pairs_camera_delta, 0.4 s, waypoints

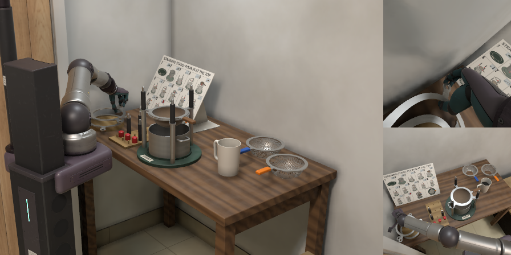R -357 -100 2688, 7 85 53, 40 -51 76, 43, tips 16 18 124, 25 76 125, 6 76 125, -10 42 56, -22 41 51. Base. Camera 937, 1 -93 -36

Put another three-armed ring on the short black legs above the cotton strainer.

position x=+91 y=-77 z=-88 rotation rx=-2.5 ry=+5.1 rz=+1.6 grip=-15 thumb thumb_x=+0 thumb_y=+25 thumb_z=-6 index index_x=-3 index_y=-13 index_z=-2 middle middle_x=+0 middle_y=-13 middle_z=-4 ring ring_x=+0 ring_y=+0 ring_z=+0 little little_x=+0 little_y=+1 little_z=+0 | base forward=+0 left=+0 turn_left=+0.0
